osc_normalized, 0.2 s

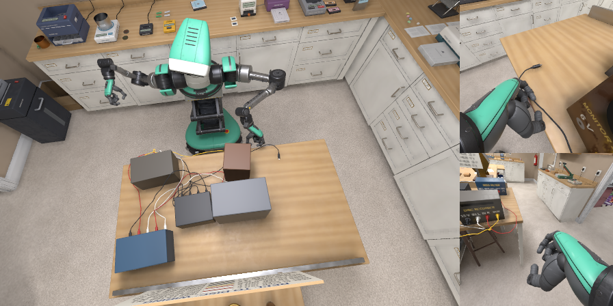R 251 -460 156, 28 39 -87, 81 -58 0, 14, tips 17 26 106, 17 68 108, 6 43 74, -10 40 66, -21 39 60. L 590 288 38, 46 -25 -85, -16 -97 20, 13, tips 17 -27 107, 17 -67 108, 7 -44 71, -10 -39 65, -21 -38 58. Base. Camera 1123 149 1110, -43 0 -90, 10 99 -5

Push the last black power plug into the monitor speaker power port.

[0.000, 0.000, 0.000, 0.000, 0.000, 0.000, 0.69, 0.000, 0.000, 0.000, 0.000, 0.000, 0.000, 0.000, 0.000, 0.000, 0.000, 0.000, 0.000, 0.000, 0.000, 0.000, 0.057, 0.259, 0.014, 0.087, -0.013, 0.009, 0.69, 0.000, 0.002, -0.007, 0.000, 0.000, 0.000, 0.000, 0.000, 0.015, 0.000, 0.000, 0.000, -0.001, -0.005, 0.008, 0.000, 0.000, 0.000]
